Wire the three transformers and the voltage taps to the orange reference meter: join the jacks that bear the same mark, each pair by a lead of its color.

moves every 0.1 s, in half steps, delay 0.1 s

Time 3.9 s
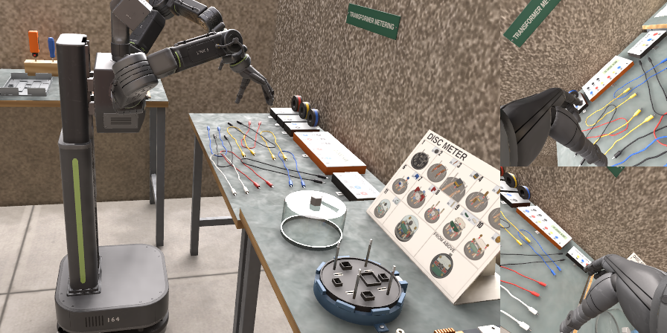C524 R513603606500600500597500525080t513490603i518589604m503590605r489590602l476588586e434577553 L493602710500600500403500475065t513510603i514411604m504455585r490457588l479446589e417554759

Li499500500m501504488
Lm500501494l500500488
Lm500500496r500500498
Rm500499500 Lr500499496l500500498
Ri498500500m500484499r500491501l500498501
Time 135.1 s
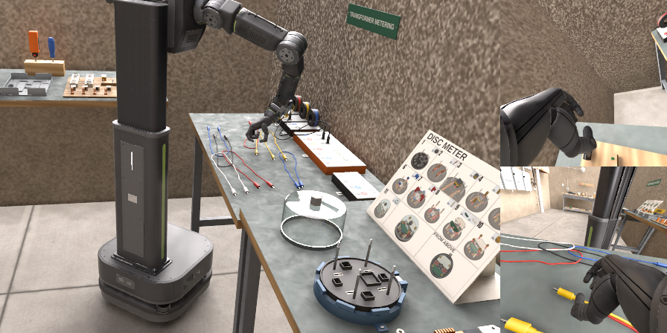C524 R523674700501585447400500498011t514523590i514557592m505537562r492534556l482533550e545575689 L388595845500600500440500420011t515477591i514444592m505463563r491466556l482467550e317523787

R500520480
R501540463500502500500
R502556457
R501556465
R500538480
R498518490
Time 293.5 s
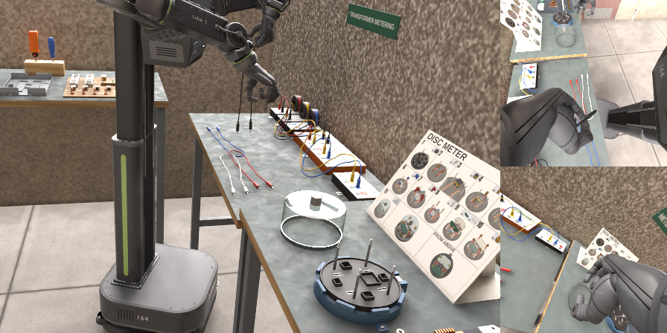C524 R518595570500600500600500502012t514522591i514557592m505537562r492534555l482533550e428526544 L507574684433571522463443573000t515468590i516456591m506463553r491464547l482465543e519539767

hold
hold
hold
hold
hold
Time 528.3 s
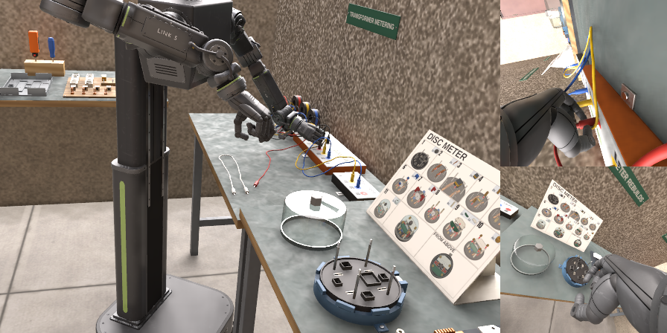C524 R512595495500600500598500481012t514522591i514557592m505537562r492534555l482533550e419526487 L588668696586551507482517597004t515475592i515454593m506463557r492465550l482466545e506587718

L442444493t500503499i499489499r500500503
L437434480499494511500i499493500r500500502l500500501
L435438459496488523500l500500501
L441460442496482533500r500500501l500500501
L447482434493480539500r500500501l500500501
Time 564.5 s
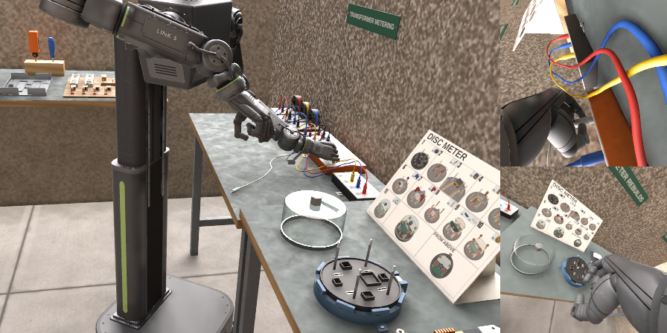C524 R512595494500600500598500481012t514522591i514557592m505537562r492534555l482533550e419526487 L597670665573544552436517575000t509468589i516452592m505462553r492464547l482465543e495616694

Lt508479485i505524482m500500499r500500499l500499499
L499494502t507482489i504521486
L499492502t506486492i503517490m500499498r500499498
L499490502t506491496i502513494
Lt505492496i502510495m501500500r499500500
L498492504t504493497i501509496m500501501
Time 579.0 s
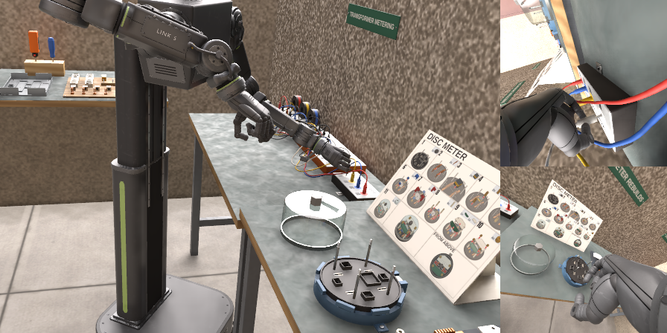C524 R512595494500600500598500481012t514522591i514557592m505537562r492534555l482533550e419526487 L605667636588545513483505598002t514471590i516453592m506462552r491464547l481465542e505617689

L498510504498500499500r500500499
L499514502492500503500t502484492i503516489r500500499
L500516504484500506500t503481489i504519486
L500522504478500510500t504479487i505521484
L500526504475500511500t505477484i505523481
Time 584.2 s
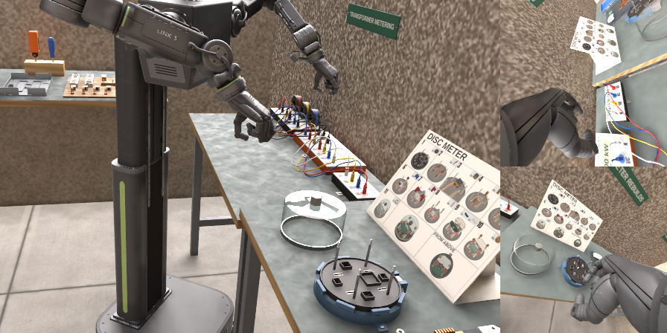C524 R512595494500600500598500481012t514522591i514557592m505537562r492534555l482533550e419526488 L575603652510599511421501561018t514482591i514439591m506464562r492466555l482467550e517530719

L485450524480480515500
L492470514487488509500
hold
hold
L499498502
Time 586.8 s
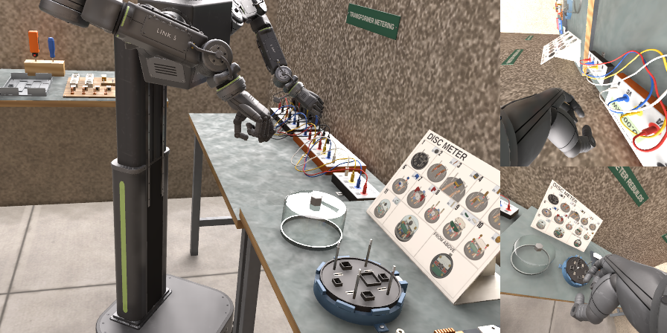C524 R512595494500600500598500481012t514522591i514557592m505537562r492534555l482533550e419526487 L579637687571565528463500593008t514475590i515446592m505464562r492466555l482467550e507548726

L506590545510530467500
L510592535508524473500
L513588524504516482500
L518578513502508490500
L523566508
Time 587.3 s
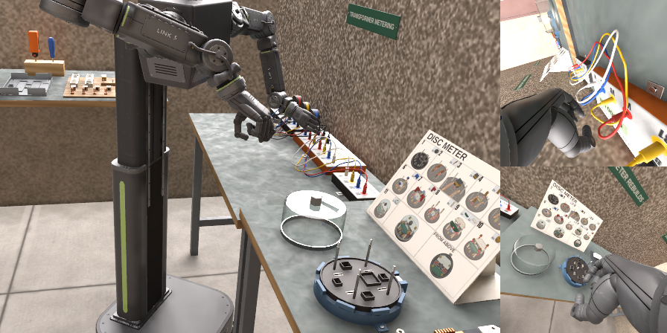C524 R512595495500600500598500481012t514522591i514557592m505537562r492534555l482533550e419526487 L582656696588546516482501598008t514475590i515446592m505464562r492466555l482467550e518563721

L526550505
L528534506
L522526505
L512522503
L504516502
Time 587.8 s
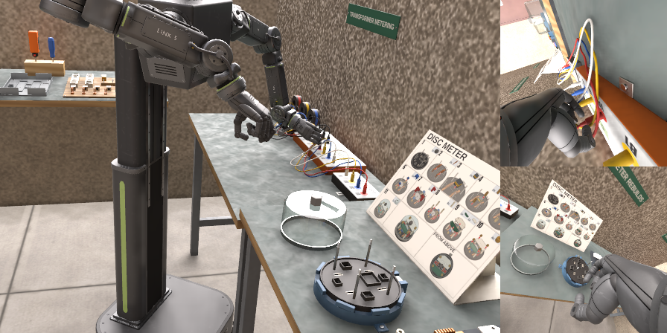C524 R512595494500600500598500481012t514522591i514557592m505537562r492534555l482533550e419526487 L587666697589544515483501599008t514475590i515446592m505464562r492466555l482467550e523575715

L502510501t501501500
hold
hold
Lt501501501
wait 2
Lt500495500i500505500
hold
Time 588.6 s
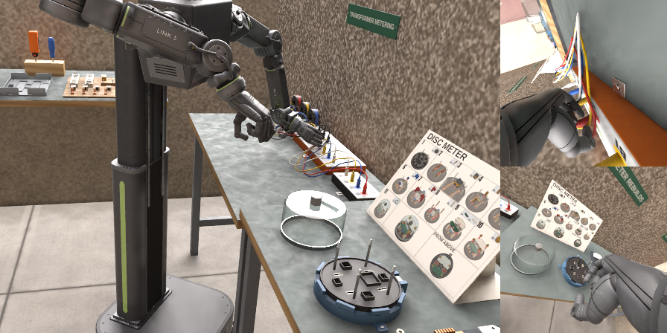C524 R512595494500600500598500481012t514522591i514557592m505537562r492534555l482533550e419526487 L588669697588544515483500599009t514476591i515446592m505464562r492466555l482467550e524577714

hold
Li500501500
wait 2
Lt501496499
hold
Lt501498499
Lt501497498i501504498
Lt501494496i501507496m500500498r500500498l500500498
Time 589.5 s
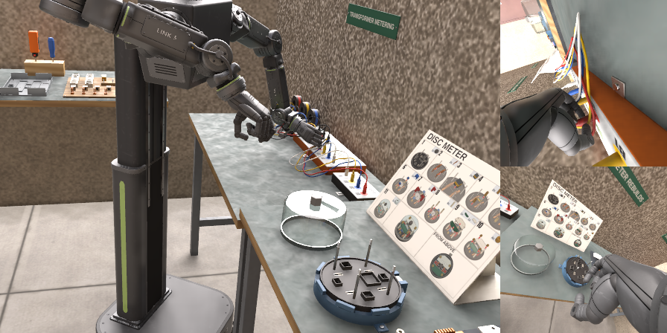C524 R512595495500600500598500481012t514522591i514557592m505537562r492534555l482533550e419526487 L588669697588544515483500599004t514473591i515448592m505464562r492466555l482467550e524577714

Lt502490495i502510495m500500497l501500498
Lt502489494i502510495r500500497
Lm500500497l501499498
Lm500500497r500500498
Lr500500498l500500498
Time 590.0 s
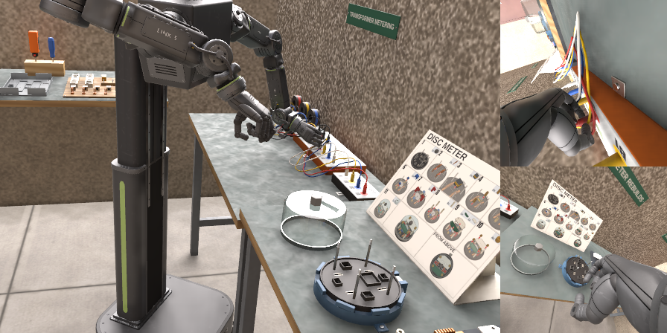C524 R512595494500600500598500481012t514522591i514557592m505537562r492534555l482533550e419526487 L588669697588544515483500599002t514472591i515451591m505464558r492466552l483467547e524577714

Lm500500497r500500498l500500498
Lr500500498
Lm500500498r500500498l500500498
Lm500499498r500499498
Ll500499498
Lr500499499
L497502501495500502500t503482490i503515491r500499499
L499504502487500505500t505474481i505522482
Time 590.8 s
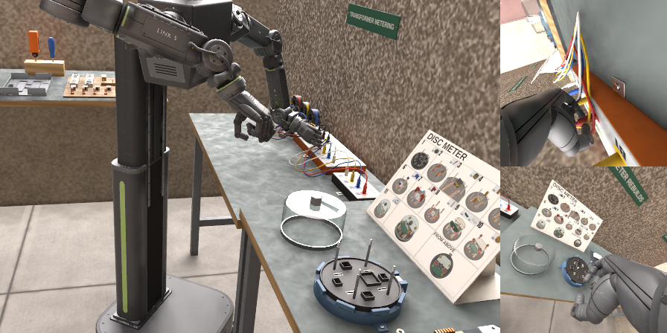C524 R512595494500600500598500481012t514522591i514557592m505537562r492534555l482533550e419526487 L588669697588544515483500599003t514472590i515451591m506463553r492465548l482466543e524577714

L498512504479500508500t506472478i506524480
L500524504475500511500t506472478r500499499l500499500
L498530504478500510500
L498530504t508474480i506525480
L497526503
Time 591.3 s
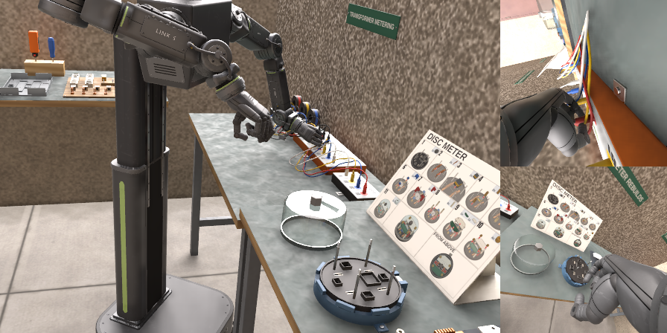C524 R511595494501600500598499481012t514522591i514557592m505537562r492534555l482533550e419526487 L589670697586550509482513598000t509468588i515451590m506463553r492464547l482465543e525580712

L497524503m500499499
L497514503507500499500
L497500503520500494500
L496492500526500492500
L496492500i506526480
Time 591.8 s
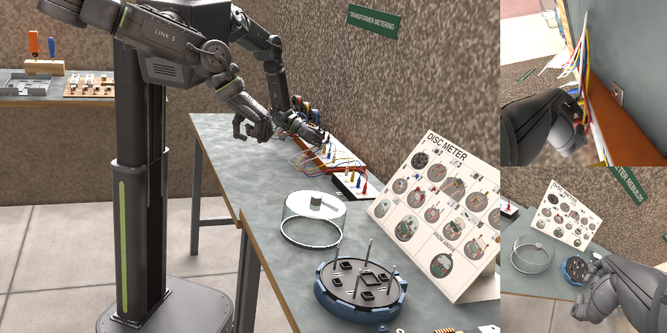C524 R511595494501600500598500481012t514522591i514557592m505537562r492534555l482533550e419526487 L589671697586550510482512598000t507467588i515451590m505462552r492464547l482465543e525581711

L496494500
hold
hold
hold
hold
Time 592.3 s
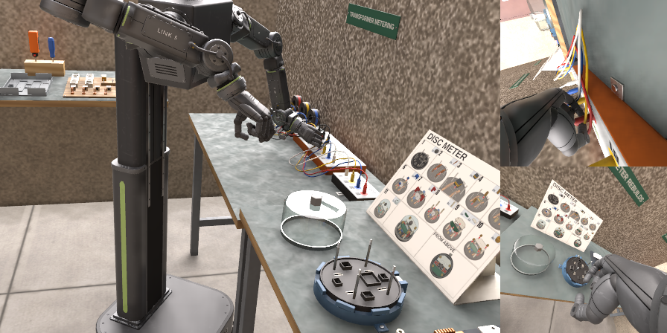C524 R512595495500600500598500481012t514522591i514557592m505537562r492534555l482533550e419526488 L589670698588547513482505598000t510468589i516451591m505462552r492464547l482465543e524578713

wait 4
L496496500t508477483i505524483l500500499
L496494500t507481487i504521487r499499499
L496492500t507485491i503517491m500500499
L495490502t506488494i502513493
L496490500t504493497i501509496
L496492500t503495498i500507497
Lm500500501
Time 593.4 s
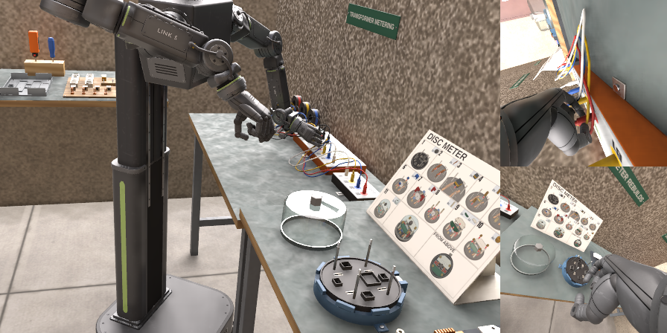C524 R512595495500600500598500481012t514522591i514557592m505537562r492534555l482533550e419526488 L589669698587547513482505598001t512470591i516451593m505462551r491463546l481465542e524577714

Lt502495497i501506497m500501502r500501501l501501501
Lm500501503r500501502l501501502
Lt502495497m500501503r500501503
L494496499i501505497r500500501
L485494500t502498498i501502498m500500503r500500501l500500501
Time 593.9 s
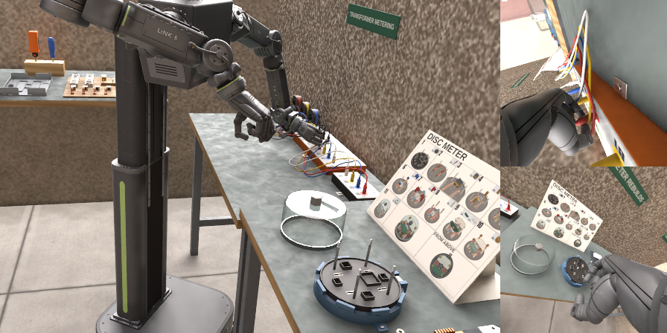C524 R512595495500600500598500481012t514522591i514557592m505537562r492534555l482533550e419526488 L589669698588546514482504598002t513471591i515451593m505463554r491464548l482466544e524577714

L471488496t501504500i499495498m500500505r500500503l501502503
L454470494t501508499i499491498m500501506r500501504l500501505
L445448490t501509500i499491499m500500505l500501503
L450420484499496506500i499495500r500500502
L460402473498490514500r500500502l500500501
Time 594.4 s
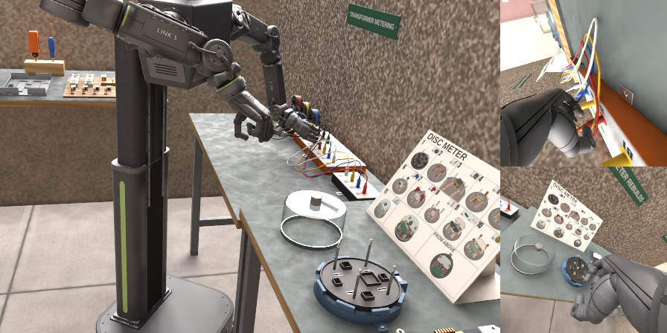C524 R512595495500600500598500481012t514522591i514557592m505537562r492534555l482533550e419526488 L582664697587546514482504598012t514478591i514443591m505464561r491465552l482467548e521572717

L473398463496482524500
L486404454493478530500t499500500l501500501
L494414451490476533500l501500501
L496420450487474534500r500501501
L496424450485474533500l500500501
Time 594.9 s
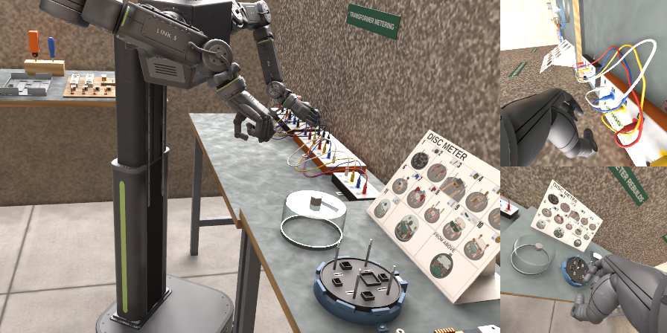C524 R512595494500600500598500481012t514522591i514557592m505537562r492534555l482533550e419526487 L577645690576561524468503595016t514480591i514441591m505463562r491465554l482467549e511552725

L496424450485474533500
L496426450482474534500
L496428452482474534500
L496430452481474533500
L497430453480474530500
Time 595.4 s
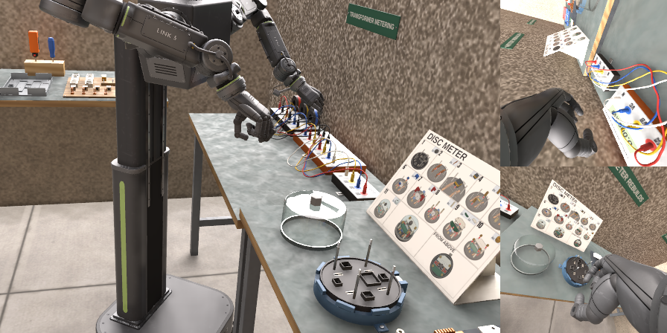C524 R512595495500600500598500481012t514522591i514557592m505537562r492534555l482533550e419526487 L576630680553580529449503586016t514480591i514441591m505463562r491466555l482467550e506541726

L497430454480472530500
L497430454478472529500
L496430456476472529500e503458488
L496430456475472526500e505460485
L496430456473472525500e502462486
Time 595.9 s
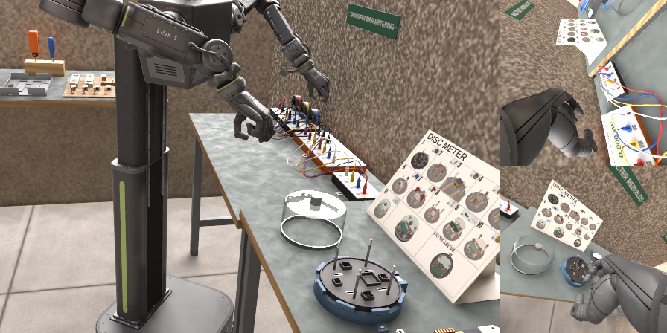C524 R512595494500600500598500481012t514522591i514557592m505537562r492534555l482533550e419526487 L574615670528593524432501574016t514480591i514441591m505463562r491466555l482467550e508531723

L496432456473472525500
L495432458471474524500
L496436461472474522500
L495444467476478518500
L496458474481482513500
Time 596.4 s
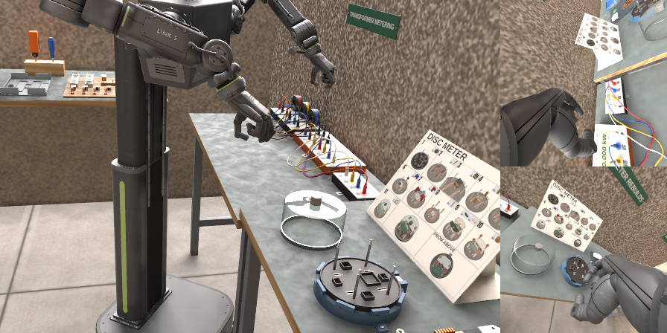C524 R512595494500600500598500481012t514522591i514557592m505537562r492534555l482533550e419526487 L573601660507599509419500558016t514480591i514441591m505463562r491466555l482467550e508523720

L496474485488490508500
hold
L498496499497498501500
hold
hold
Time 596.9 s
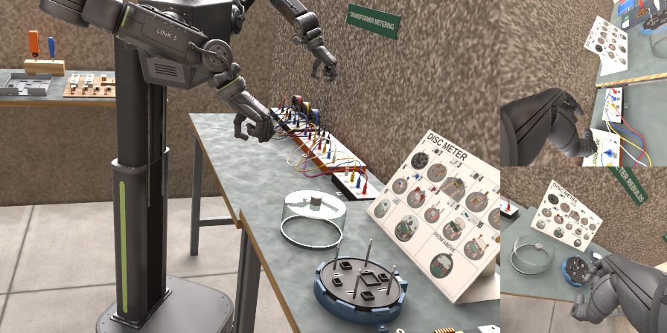C524 R512595494500600500598500481012t514522591i514557592m505537562r492534555l482533550e419526487 L573595656500600500414500552016t514480591i514441591m505463562r491466555l482467550e507521719

hold
hold
hold
hold
hold
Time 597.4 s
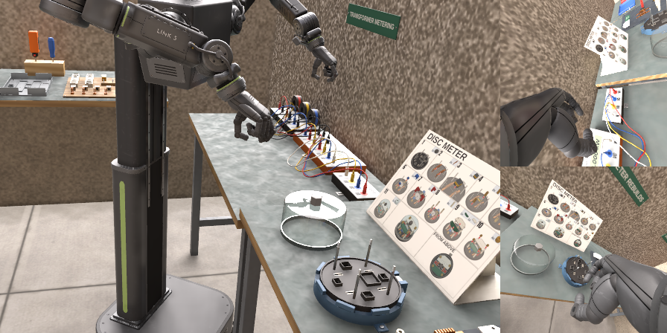C524 R512595494500600500598500481012t514522591i514557592m505537562r492534555l482533550e419526487 L573595656500600500414500551016t514480591i514441591m505463562r491466555l482467550e508521719

hold
hold
hold
hold
hold
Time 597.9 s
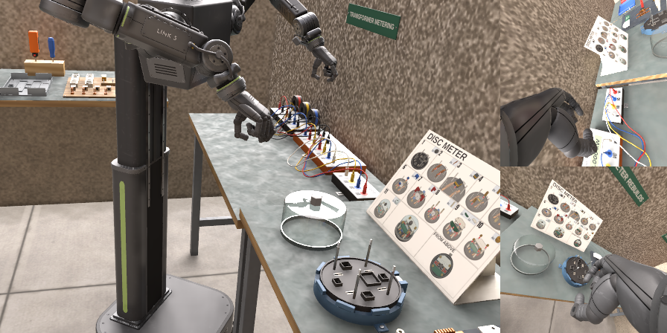C524 R512595494500600500598500481012t514522591i514557592m505537562r492534555l482533550e419526487 L573595656500600500414500551016t514480591i514441591m505463562r491466555l482467550e508521719

done
